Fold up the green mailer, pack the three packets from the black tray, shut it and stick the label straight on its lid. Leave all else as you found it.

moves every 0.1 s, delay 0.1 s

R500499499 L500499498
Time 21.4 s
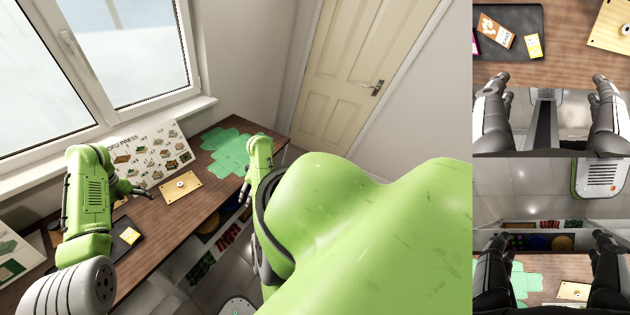C543 R519650356500600500435500424126t518426647i518574647m482574647r482426647e521615284 L400637329500600500564500576126t518574647i518426647m482426647r482574647e430589259 E450543

hold
hold
R500499498
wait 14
R498500499 L500500496500499500500t500499500i500501500m500501500r500499500
R485505500t500506500i500494500m500494500r500506500 L500505485500492500500t500494500i500506500m500506500r500494500
R470511502t500512500i500489500m500489500r500511500 L500510473500485500500t500488500i500512500m500512500r500488500
R463513503t500511500i500489500m500489500r500511500 L500513467500481500500t500489500i500512500m500512500r500488500
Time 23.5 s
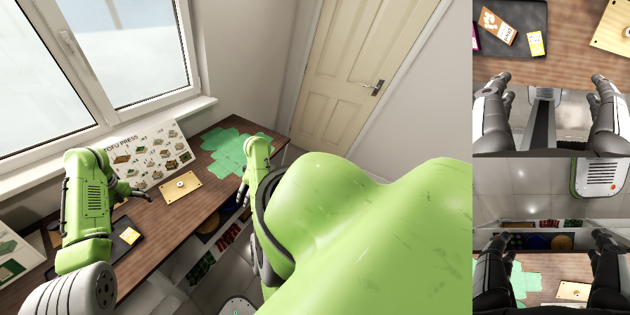C543 R514652356500600500435500424125t518430647i518570647m482570647r482430647e520616284 L400639325500600500558500581124t518570647i518430647m482430647r482570647e431591257 E450543

R463513503t500509499i500490499m500490499r500511499e493509507 L500513466500480500500t500491500i500511500m500511500r500489500
R463513503t500506500i500489500m500489500r500511500e493506507 L500513466500481500500t500494500i500511500m500511500r500489500
R463513503t500505500i500489500m500489500r500511500e492506508 L500513466500481500500t500495500i500511500m500511500r500489500e503511486
R463513503t500506500i500488500m500488500r500512500e491505509 L500514466499481499500t500495500i500511500m500511500r500489500
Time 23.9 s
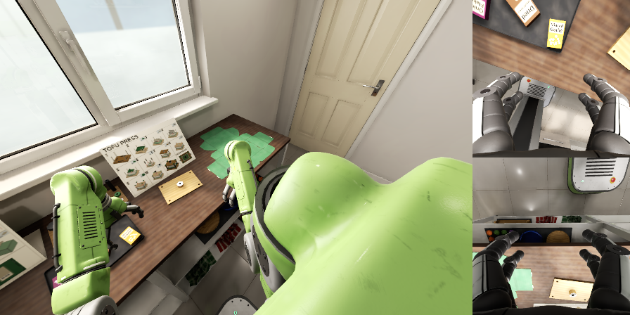C543 R499657358501600500435500424098t518442647i518556647m482556647r482444647e518619288 L400644312500600501533499594097t518558647i518445647m482445647r482555647e434600246 E450543

R462513503t500507500i500489498m500489498r500511498e490503509 L500513466500480500500t500493500i500511498m500511498r500489498e503507486
R462514501t500508500i500489494m500489494r500511494 L500514466500481500500t500492500i500511493m500511493r500489493
R463513500t500508500i500488488m500488488r500512487 L500513466500481500500t500491500i500512488m500512488r500488488
R463513497t500508498i500487486m500487486r500512486 L500514465499481500500t500491498i500512486m500512486r500488486
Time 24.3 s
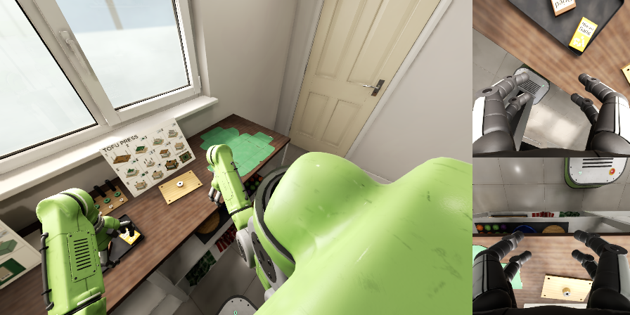C543 R482664360501600499435500424075t518450647i518541643m482541643r482459643e513621292 L400650298500600501505499600074t518550647i518459643m482459643r482541643e437606234 E450543

R463512494t500509495r500506492 L500513467499481500500t500491494i500506492m500506492r500494492
R465511488t500509491i500496495m500496495r500504495 L500513467499481500500t500491491i500504495m500504495r500496495
R467509482t500510488i500499498m500499498r500502498 L500513467499481499500t500491488i500502498m500502498r500498498
R472507475t500511491i500498498m500498498r500503497 L500513467500481499500t500489493i500503499m500503499r500497499
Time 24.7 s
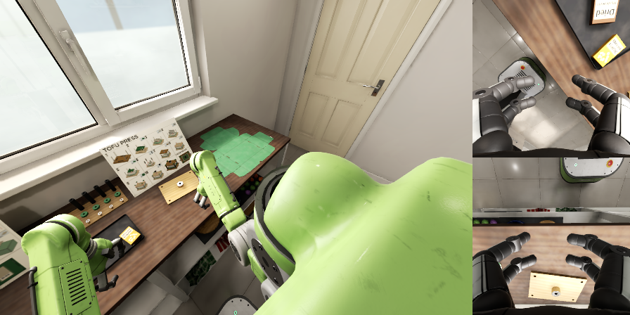C543 R467669356501600500435500424052t518462640i518530631m482530631r482469632e508625294 L400656284500600500477500597053t518538640i518469632m482469632r482531632e441613223 E450543

R478504468t500512498i500486495m500486495r500514495 L501513467500481500500t500489498i500514494m500514494r500486494
R487501463t500498500i500500501m500500501r500501500 L501514466499481500500t500502500i500501500m500501500r500499500
R493498460t500498496i500503501m500503501r500498501 L500513466499481500500t500502496
R497496460t500498495i500507502m500507502 L500513467499481500500t500501495i500493502m500493502r500507502
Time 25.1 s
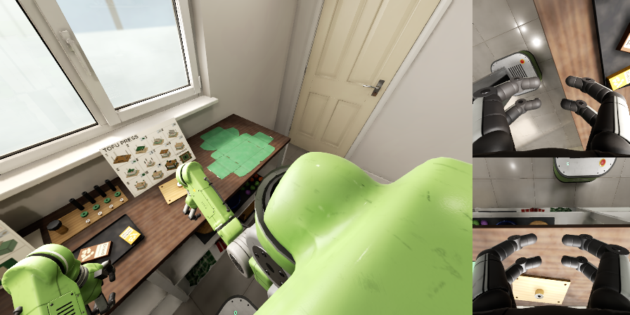C543 R458670341500600501435501424042t518469634i518526630m482526630r482474630e509628286 L399662268500600500447500585041t518532634i518474630m482474630r482526630e447620211 E450543

R498496460t500502497 L500513468500481500500
R499497460 L500514468500481500500t500499499
R499497462 L501513470499482500500
R499498476 L501508481499489500500
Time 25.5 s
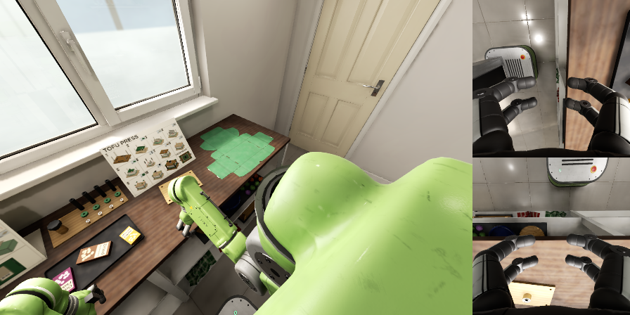C543 R457669326500600501435501424043t518470631i518530630m482530630r482471630e514629280 L399668256500600501427500569043t518530631i518470630m482470630r482530630e451624204 E450543

R500499491
L500500499
hold
E502500
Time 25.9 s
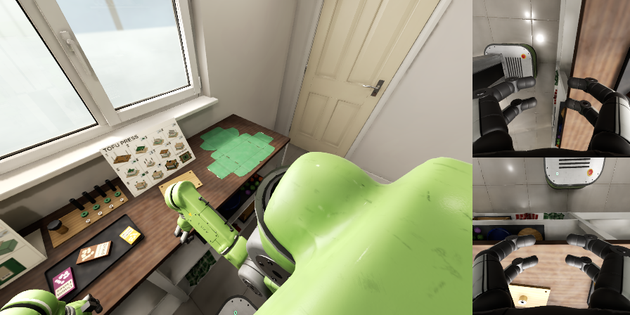C543 R457669322500600500435500424043t518471631i518530630m482530630r482471630e516629278 L399669253500600500423500564044t518530631i518470630m482470630r482530630e454625202 E450543

L501499500 E517504
E546510
E581518
E611525
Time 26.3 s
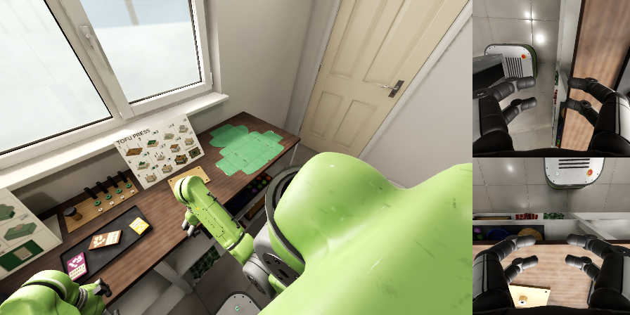C545 R472668328500600500424500434043t518471631i518530630m482530630r482471630e523628275 L404668269500600500434500575044t518530631i518470630m482470630r482530630e450624210 E459545

E628529
E630529
E616526
E588520
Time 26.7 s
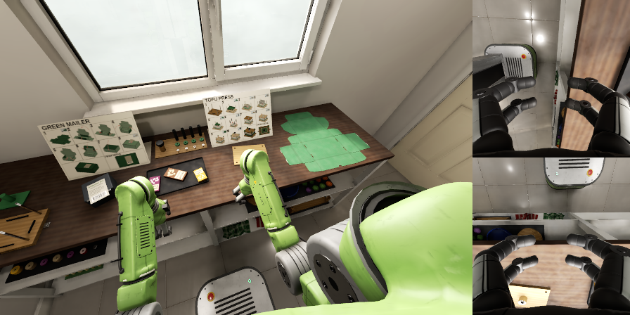C552 R526666329500600500402500482043t518471631i518530630m482530630r482471630e543626258 L438666313500600500482500598044t518530631i518470630m482470630r482530630e447622239 E490552

hold
hold
hold
hold
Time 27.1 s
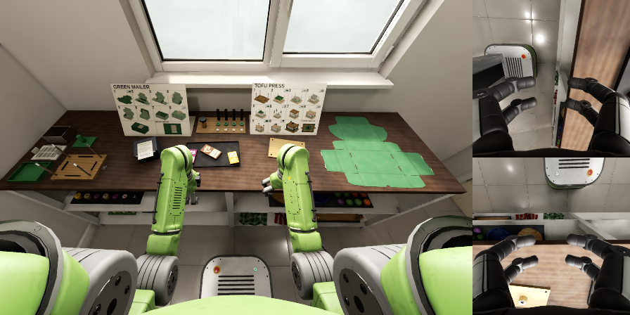C554 R543665324500600500400500500043t518471631i518530630m482530630r482471630e548625250 L453665323500600500499500600044t518530631i518470630m482470630r482530630e449621248 E500554

hold
R500499499
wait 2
B501496500
B502491500
B503485499
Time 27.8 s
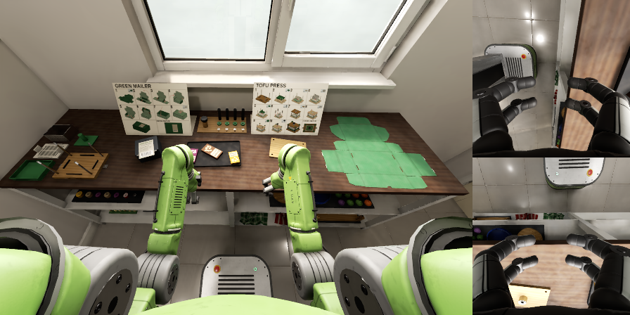C554 R544665323500600500400500500043t518471631i518530630m482530630r482471630e548625250 L454665323500600500500500600044t518530631i518470630m482470630r482530630e450621249 E500554

B504480499
B505474498
B506469498
B507464498
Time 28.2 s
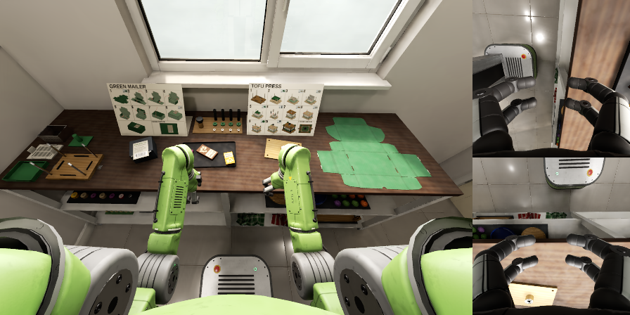C554 R544665323500600500400500500043t518471631i518530630m482530630r482471630e550625250 L454665323500600500500500600044t518530631i518470630m482470630r482530630e452621249 E500554

B508459498
B509455498
B510451497
B511447497
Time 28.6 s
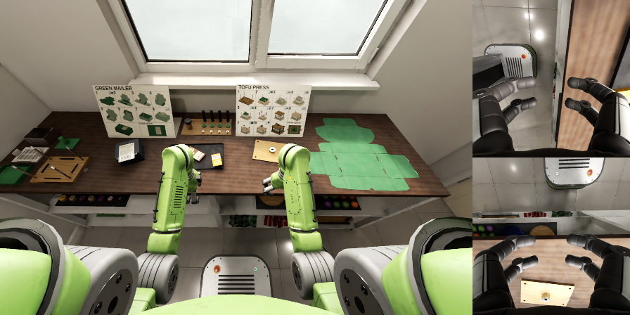C554 R544665323500600500400500500043t518471631i518530630m482530630r482471630e548625250 L454665323500600500500500600044t518530631i518470630m482470630r482530630e450621249 E500554

B511443497
B511439497
B512437497
B513435497
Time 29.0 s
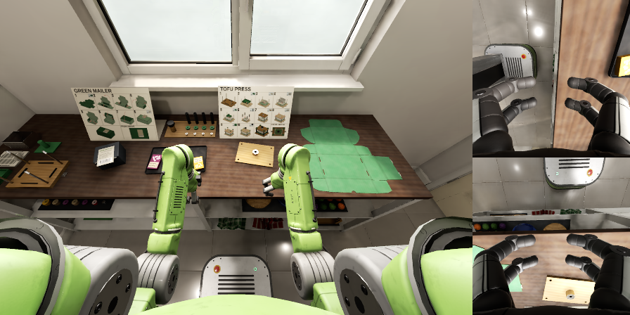C554 R544665323500600500400500500043t518471631i518530630m482530630r482471630e548625250 L454665323500600500500500600044t518530631i518470630m482470630r482530630e450621248 E500554

B513433496
B514431496
B514430496
B514430496
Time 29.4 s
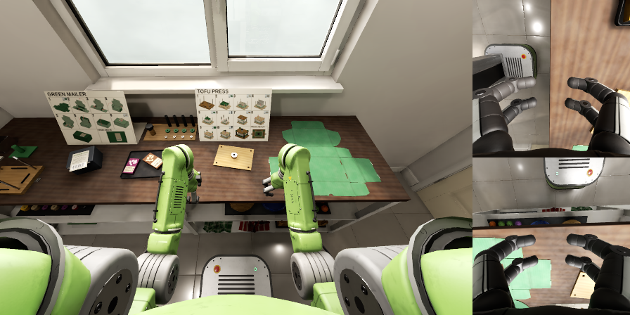C554 R544665323500600500400500500043t518471631i518530630m482530630r482471630e548625250 L454665323500600500500500600044t518530631i518470630m482470630r482530630e450621249 E500554

B514429496
B514429497
B513430497
B513432496
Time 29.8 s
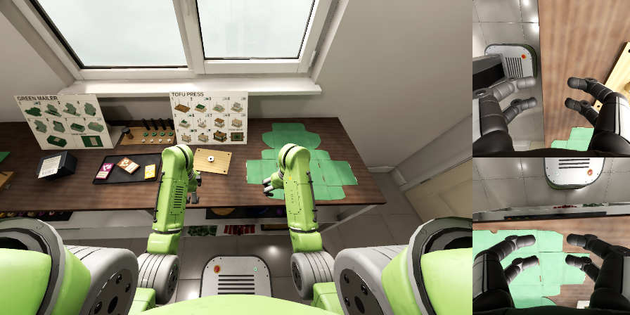C554 R544665323500600500400500500043t518471631i518530630m482530630r482471630e548625250 L454665323500600500500500600044t518530631i518470630m482470630r482530630e450621248 E500554

B513434496
B513436496
B512438497
B512441497
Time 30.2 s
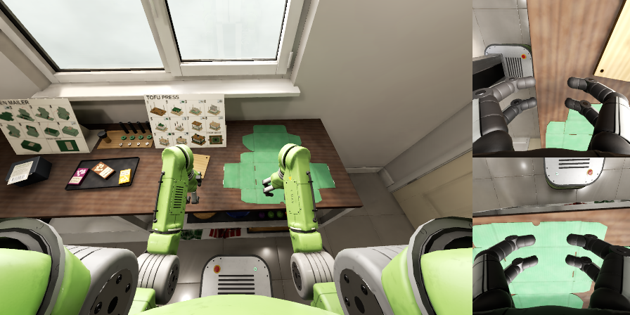C554 R543665323500600500400500500043t518471631i518530630m482530630r482471630e547625250 L453665323500600500500500600044t518530631i518470630m482470630r482530630e449621248 E500554

B511444497
B510448497
B509452498
B509457498
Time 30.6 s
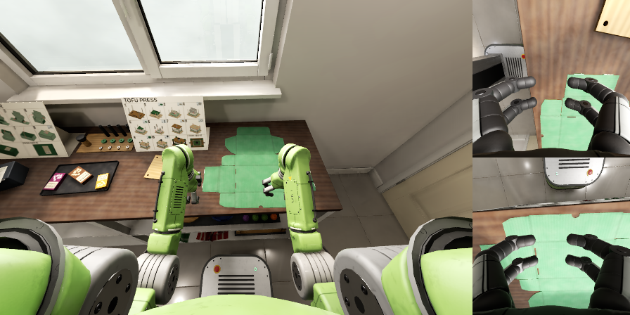C554 R543665323500600500400500500043t518471631i518530630m482530630r482471630e547625250 L453665323500600500500500600044t518530631i518470630m482470630r482530630e449621248 E500554

B508461498
B507466498
B506471498
B505476499
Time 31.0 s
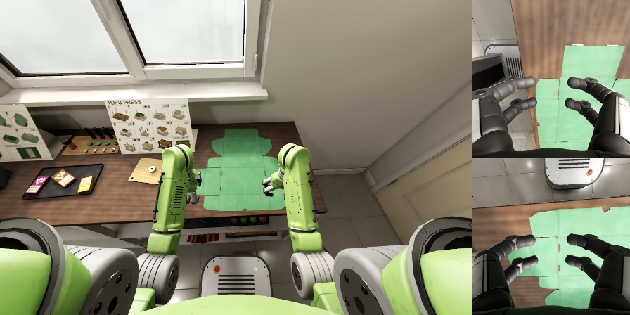C554 R543665323500600500400500500043t518471631i518530630m482530630r482471630e547625250 L453665323500600500500500600044t518530631i518470630m482470630r482530630e449621248 E500554

B503482499
B502487499
B501493499
hold
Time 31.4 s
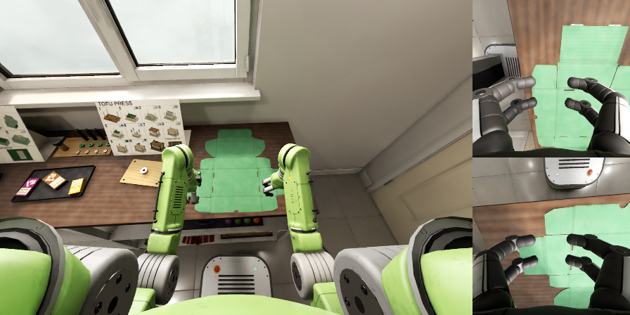C554 R543665323500600500400500500043t518471631i518530630m482530630r482471630e547625250 L453665323500600500500500600044t518530631i518470630m482470630r482530630e449621248 E500554

hold
R496513498500499506500 L498502499499492499500
R495527496500499511500 L499503498499485499500
R496534496500499512500 L501504498499482499500
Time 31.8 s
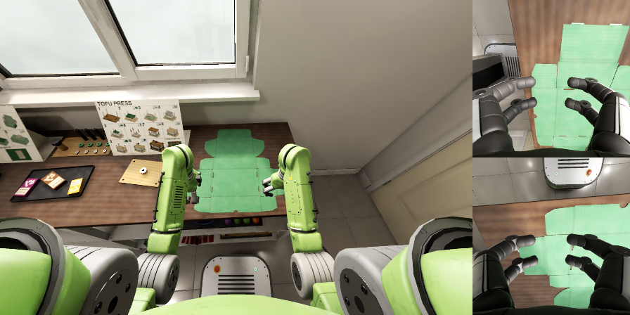C554 R543667323497600500400497499043t518471631i518530630m482530630r482471630e548626250 L454665323501600499496501600044t518530631i518470630m482470630r482530630e450621249 E500554

R498535497500499510500 L502504498498481498500
R499536498 L500504498498481498500
R499533498501500502500 L499504498499481498500
R499520498 L499504498499481498500
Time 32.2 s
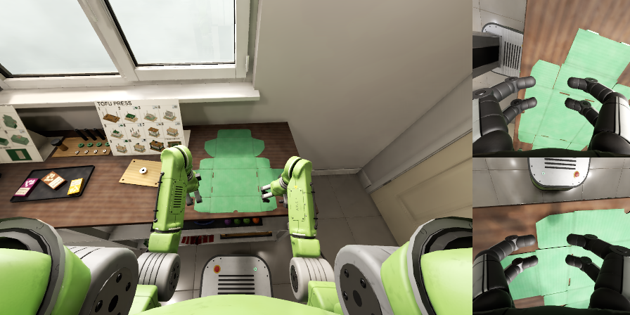C554 R541682322483599499401483498043t518471631i518530630m482530630r482471630e548634247 L453667322503600498468503595044t518530631i518470630m482470630r482530630e449624249 E500554

R500506499 L499504498498482498500
R500500499 L500504498498482499500
L500505498498482499500
L500504498499482498500
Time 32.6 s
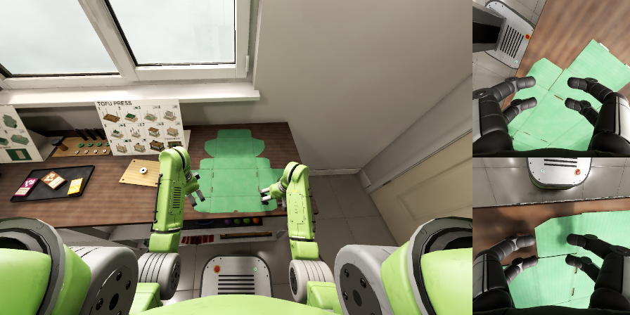C554 R541687322483598500402483498043t518471631i518530630m482530630r482471630e548636246 L454669322507600496441507580044t518530631i518470630m482470630r482530630e449627250 E500554

L500504498499481498500
L500504498498481499500
L499505498498482499500
L499505498499482498500
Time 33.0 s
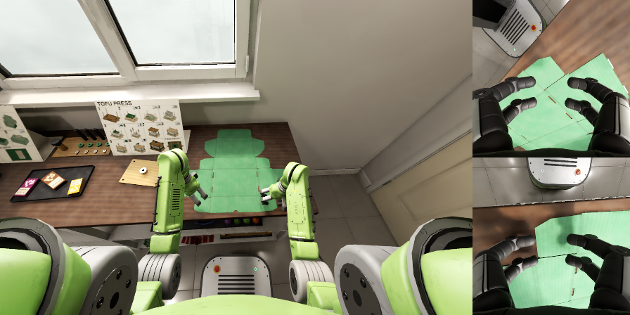C554 R541687322483598500402483498043t518471631i518530630m482530630r482471630e548636246 L454671321510599496423510563044t518530631i518470630m482470630r482530630e449629249 E500554

L500505497499481498500
L500505498499481498500
L500506498498482498500
L500507498498482498500
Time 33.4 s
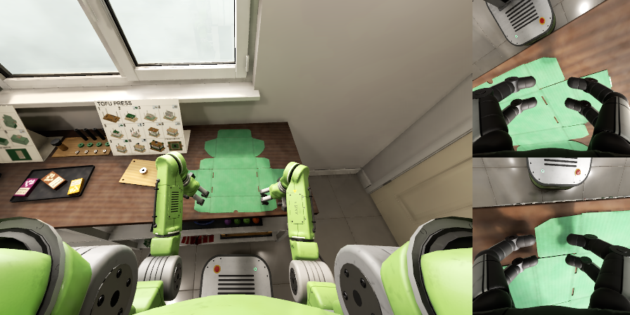C554 R541687322483598500402483498043t518471631i518530630m482530630r482471630e548636246 L454674321514599498408514536044t518530631i518470630m482470630r482530630e449633248 E500554

L500507498499482499500
L499509498499482499500
L500513498499482498500
L500524498499486499500
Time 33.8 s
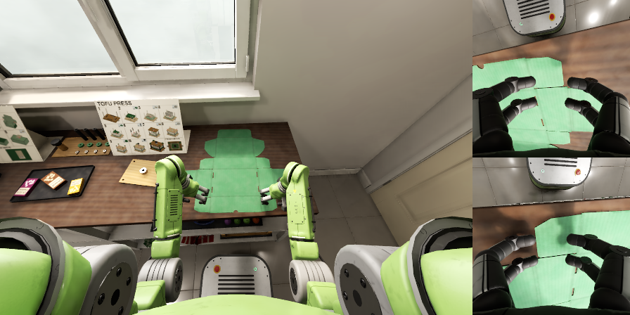C554 R541687322483598500402483498043t518471631i518530630m482530630r482471630e548636246 L454677320516599499402516513044t518530631i518470630m482470630r482530630e449635247 E500554

L500531498499491499500
L500522499500495499500
hold
L500500499
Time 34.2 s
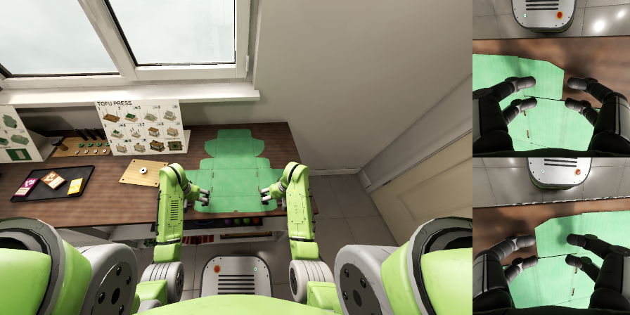C554 R541687322483598500402483498043t518471631i518530630m482530630r482471630e548636246 L454688320518598500402518498044t518530631i518470630m482470630r482530630e449640244 E500554

hold
hold
hold
L500499498
R501499499
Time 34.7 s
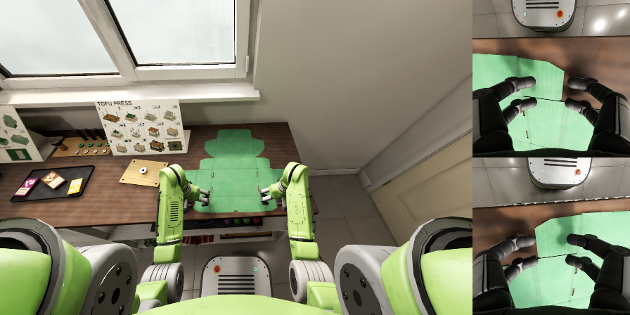C554 R541687322483598500402483498043t518471631i518530630m482530630r482471630e548636246 L454688320518598501402518498044t518530631i518470630m482470630r482530630e449640244 E500554

hold
hold
hold
R500500499 L500500499
R499502498 L500502499
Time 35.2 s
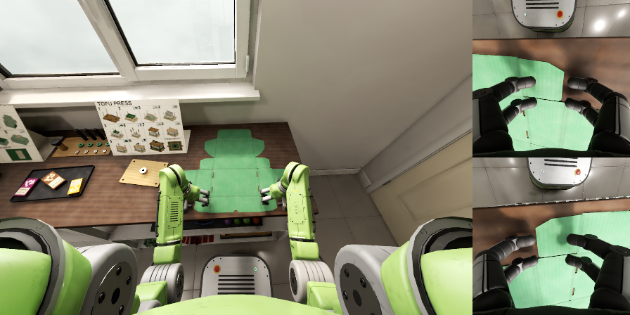C554 R541687322483598500402483498043t518471631i518530630m482530630r482471630e548636246 L454688320518598501402518498044t518530631i518470630m482470630r482530630e449640244 E500554

R499504498 L499504498
R499505498 L499505498
R500505498 L499505498
R500505498 L500505499
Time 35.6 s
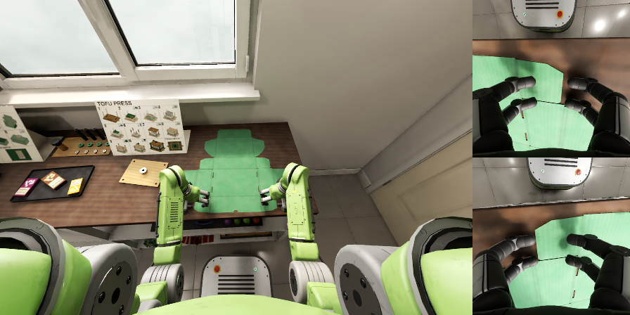C554 R541689322483599500402483498043t518471631i518530630m482530630r482471630e548636245 L453689320518598501402518498044t518530631i518470630m482470630r482530630e449640244 E500554

R500505499 L501506499
R500500499t500499501r500499501 L500500499
R500499499 L501499499r500501501
Lr500501501
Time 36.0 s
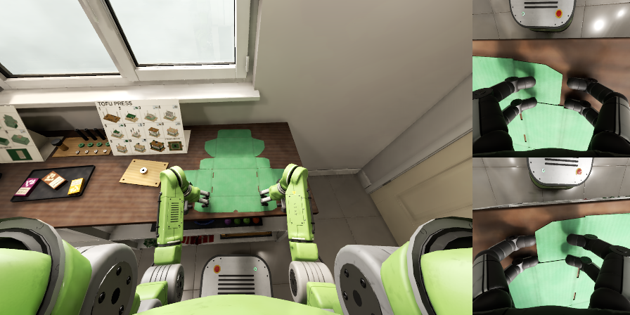C554 R541690322483599500401483498043t518471630i518530630m482530630r482471630e548636246 L453690320517599501402517498043t518529630i518470630m482470630r482529630e449640244 E500554

Lt500501501
hold
Rt500499500 Lt500501501r500500501
hold
R501500499500500501500r500499500 L501501499
R501501499500499502500 L501501499499501498500
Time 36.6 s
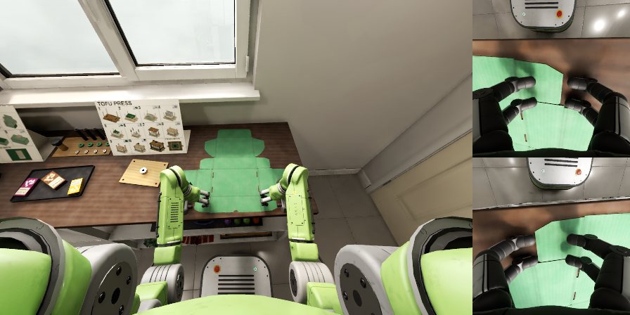C554 R541690322483599500401483498043t518470630i518530630m482530630r482471631e548636245 L453689320517598501402517498043t518530630i518470630m482470630r482530631e449640244 E500554

R499501499t500499501 L503501499
R496501499 L506502499
R493501499 L508502499t500500501
R492501499r500499501 L508502499
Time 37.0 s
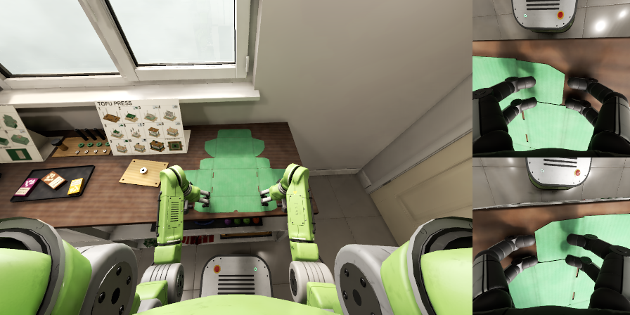C554 R540690322482598500402482497044t518470630i518530630m482530630r482470630e548636245 L455689320518598500402518498044t518530631i518470630m482470630r482530631e449640244 E500554

R494498499 L506499499
R495495499t500499501r500499500 L505496499t500501501r500500501
R495489499t500504499i500495499m500495499r500506498 L505489499t500496499i500505499m500505499r500493498
R494481499t500506498i500494499m500494499r500509497 L507481499t500494498i500506499m500506499r500491497
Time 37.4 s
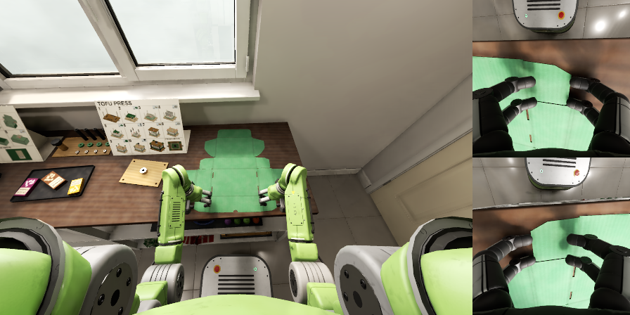C554 R539689321482598500402482498048t518466632i518530630m482530630r482466632e548636245 L456689320518598500402518498047t518534632i518470630m482470630r482533632e449640244 E500554

R490477499500500501500 L510478499t500493497i500506498m500506498
R486478499t500507498i500497499m500497499r500510497 L514479499i500503499m500503499
R482482498r500509497 L518481499t500494498
R479485498r500508499 L521485499r500492498
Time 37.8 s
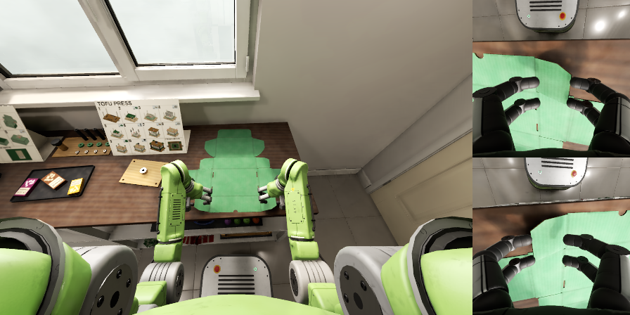C554 R536679322482598500402482498042t518466631i518524629m482524629r482467630e548634247 L459679320518598500402518498041t518533631i518476629m482476629r482532630e449637246 E500554

R477489498t500505500r500507499 L523489499
R476493498499500503500 L524493499499500497500t500497501
R475497498499500505500t500504501i500501501m500501501 L524496499499500496500t500497501i500499500m500499500r500496501
R475499498499500506500t500501502i500503501m500503501r500502502 L524499499499500494500i500498501m500498501r500499502
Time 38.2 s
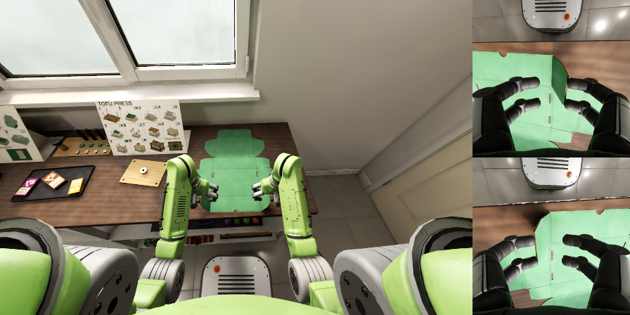C554 R529673322482598500402482498037t518471628i518524629m482524629r482472628e547632249 L466673321518598501402518498036t518528628i518476629m482476629r482527627e450636248 E500554

R476502498499500507500r500499503 L524502499500501493500t500501503i500497501m500497501r500501503
R476504498499500507500t500497503i500503501m500503501r500497503 L524505499500500493500t500503503i500497501m500497501r500503503
R477507498499500507500t500496503r500496503 L523507499500500493500
R478510498500500507500 L521510499500500493500i500498501m500498501r500505503
